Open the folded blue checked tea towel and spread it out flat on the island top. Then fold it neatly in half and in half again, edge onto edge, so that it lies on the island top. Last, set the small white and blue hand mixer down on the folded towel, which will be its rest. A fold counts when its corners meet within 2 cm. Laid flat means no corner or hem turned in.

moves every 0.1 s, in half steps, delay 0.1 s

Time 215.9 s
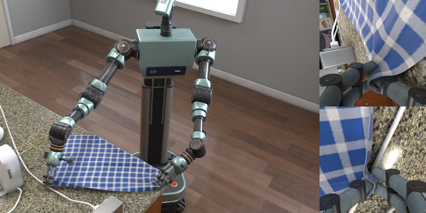C534 R396780502480586454499453412000t500494647i512507648m488508648e429734606 L519779507427540444541590511000t500507645i512497647m488498647e571730615

R502490499t500480502i500521502m500521502
R502488499t500455501i500541501m500543501
R502484495t500450499i500547499m500541501
R502482490t500464496m500528498
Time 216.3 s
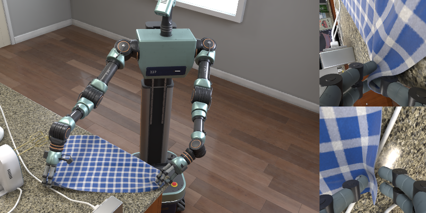C534 R396779501480586454499453412031t500476649i512523650m488525650e429732605 L519779507427540444541590511000t500507645i512497647m488498647e571730615

R502486490t500473495i500518497m500517497
R501482488t500480495
R502472490t500486496
R506464490500498500500t500499500m500503499
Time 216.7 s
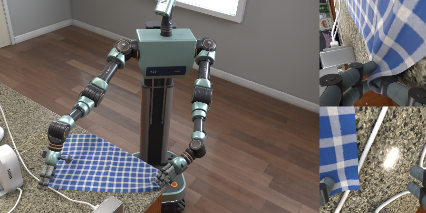C534 R395776498480587454499453412101t500438644i512556647m488555648e431727601 L519779507427540444541590511000t500507645i512497647m488498647e571730615

R522468494504488503500t500506502
R538472495505478506500t500507503
R547476497508470507500t500505502
R552478497510466506500
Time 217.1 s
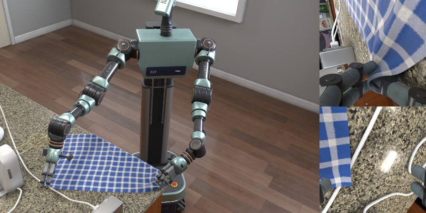C534 R400770495482587454508455411102t500438645i512557647m488558647e433724599 L519779507427540444541590511000t500507645i512497647m488498647e571730615

R558482501510464506500t500501500
R558486505510464506500
R557490508508464507500
R557492508508464507500
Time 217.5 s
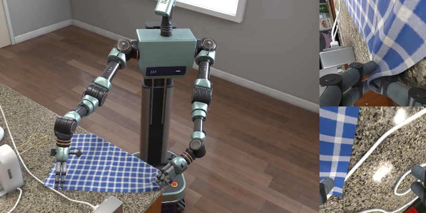C534 R411767495489590457533463413100t500441646i512557647m488558647e436724597 L519779507427540444541590511000t500507645i512497647m488498647e571730615

R556496510510466506500
R558494510510464506500 Li500507497
R561496511510464506500 Lt500493497
R559494511510464506500 Lm500507497
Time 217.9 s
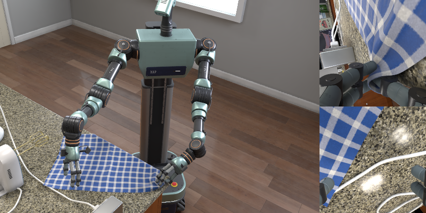C534 R423766496496592461557470423100t500441646i512557647m488558647e440725596 L519779507427540444541590511000t500507645i512497647m488498647e571730615

R558494510510466506500
R556494510510466506500 Lt500492497
R561496511510464506500
R559498511510464506500
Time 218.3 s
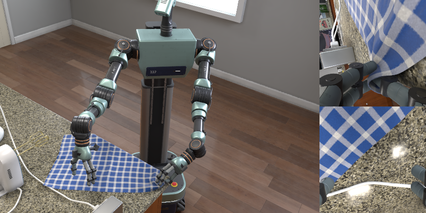C534 R436765497501595468577479439100t500441646i512557647m488558647e446725595 L519779507427540444541590511000t500507645i512497647m488498647e571730615

R559500511510464506500 Lt500494497i500506497m500506497
R562500512510464506500
R562502514510464506500
R564506518510464506500
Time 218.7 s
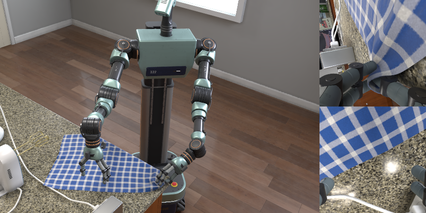C534 R448766499504597475591486461100t500441646i512557647m488558647e452723592 L519779507427540444541590511000t500507645i512497647m488498647e571730615

R564508518508464507500
R565510520508464507500
R568514520510466506500
R566516521510468506500 Li500507497
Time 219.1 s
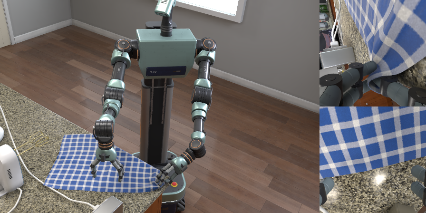C534 R462768502505598483599493487100t500441646i512557647m488558647e460723592 L519779507427540444541590511000t500507645i512497647m488498647e571730615

R556512519507472505500 Li500506497
R542510517504478505500
R523504511504488503500
R508500507
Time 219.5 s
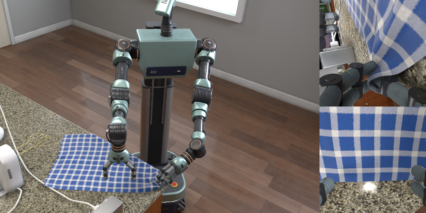C534 R474772506503599489600498508100t500441646i512557647m488558647e467723592 L519779507427540444541590511000t500507645i512497647m488498647e571730615

hold
hold
hold
hold
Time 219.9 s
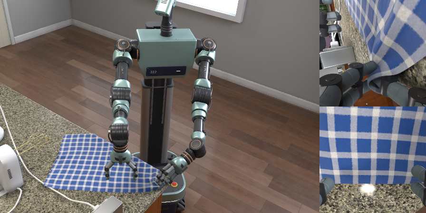C534 R475772506503599490600498509100t500441646i512557647m488558647e468723591 L519779507427540444541590511000t500507645i512497647m488498647e571730615

hold
Li500507497
R500498504 Lt500493497
Lm500507497
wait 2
R500516504497504499500
R501534502495508498500
R500538500493508499500 Lt500494497i500506497m500506497
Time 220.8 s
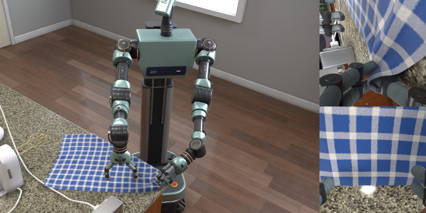C534 R475775506503599489600497507100t500441646i512557647m488558647e467724592 L519779507427540444541590511000t500507645i512497647m488498647e571730615

R500530500
R501516502497502499500
hold
hold
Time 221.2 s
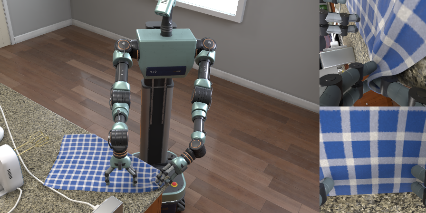C534 R475781505504599486600497504100t500441646i512557647m488558647e467727593 L519779507427540444541590511000t500507645i512497647m488498647e571730615

R500498504 Lt500493497i500507497
R500502504
R500506504 Lm500507497
R501508506499500503500 Lt500492497
R503510505
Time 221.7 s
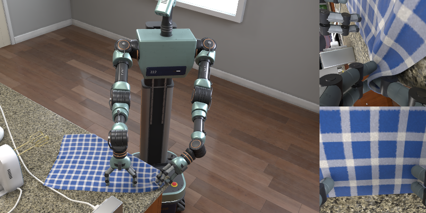C534 R475782505504599486600497504100t500441646i512557647m488558647e467727593 L519779507427540444541590511000t500507645i512497647m488498647e571730615

R502510504 Li500508497
R500496504 Lt500494497i500506497m500506497
R500496504i500501500
hold
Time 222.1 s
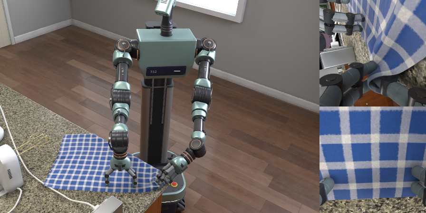C534 R475783506503599486600498504100t500441645i512558647m488558647e467728594 L519779507427540444541590511000t500507646i512497647m488498647e571730615

hold
hold
hold
R502498504 L502492508
L502490508t500499499i500500499m500500499
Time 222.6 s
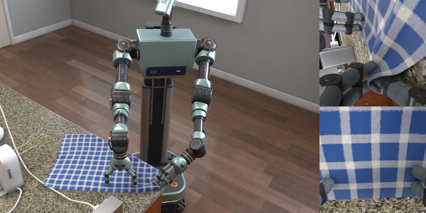C534 R475783506503599486600498504100t500441645i512558647m488558647e467728594 L519779507427540444541590511000t500507645i512497647m488498647e571730615

L501488506t500510500i500487500m500487500
L501488506t500519500i500479500m500478500
L502488508t500519501i500481500m500480500
L504490509t500512500i500486500m500486500
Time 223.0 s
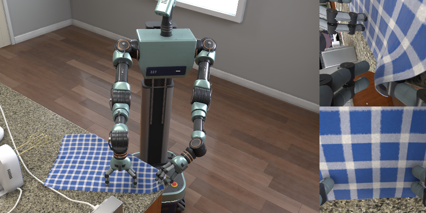C534 R475783505503599486600498504100t500441645i512558647m488558647e467728594 L519778507427540444541590511018t500519645i512484647m488484647e570733616

L507488510
Rt500501500 L513490514
L518490518
L521490521
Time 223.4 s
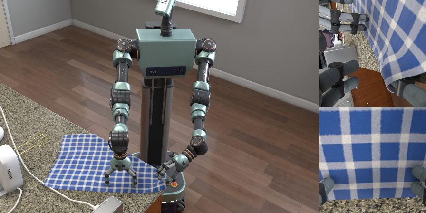C534 R475783505503599486600498504100t500441645i512558647m488558647e467728594 L521776508427540444541590511036t500527645i512474647m488474647e570737619

Ri500499500 L527488524
L534486528
L537480531
L540476532
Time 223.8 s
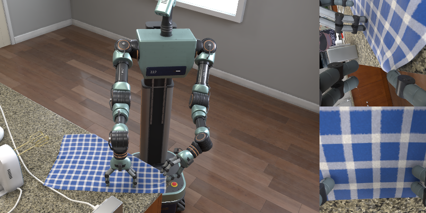C534 R475783506503599486600498504100t500441645i512558647m488558647e467728594 L527774513427540444541590511036t500527645i512474647m488474647e570746625

L538474533
L537472531
L531472527
L524474522
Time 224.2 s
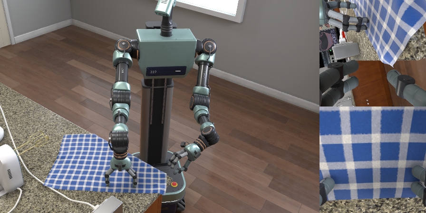C534 R475783506503599486600498504100t500441645i512558647m488558647e467728594 L535768519427540444541590511036t500527645i512474647m488474647e573752631

L512484512
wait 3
Rt500499500
Ri500501500
R502500504
R502504504
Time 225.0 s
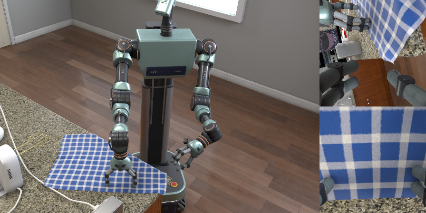C534 R475783505503599486600498504100t500441645i512558647m488558647e467728594 L537766521427540444541590511036t500527645i512474647m488474647e574754633

R500506504
R492506502500504500500
R477506502500512500500
R459506502502520499500
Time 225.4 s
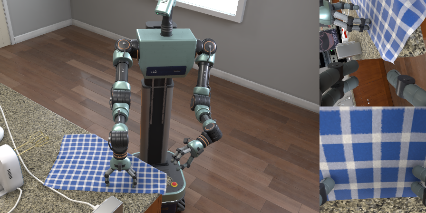C534 R474783505502599486600498502100t500441645i512559646m488558647e467727593 L537766521427540444541591511036t500527645i512474647m488474647e574754633

R445506502502526499500t500499500i500498500
R437506499499530498500
R436506500497530499500
R437508497496530500500t500498500
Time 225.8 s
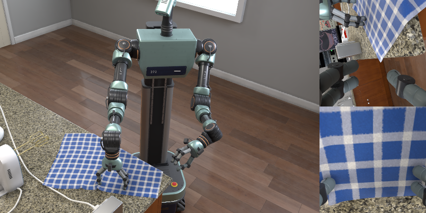C534 R463783504500599485599498484099t500442645i512559646m488558647e463727593 L537766521427540444541591511036t500527645i512474647m488474647e574754633

R437506495494530501500
R440506491489528501500t500497500
R441506489486528503500i500498501
R442506486482526504500t500497500
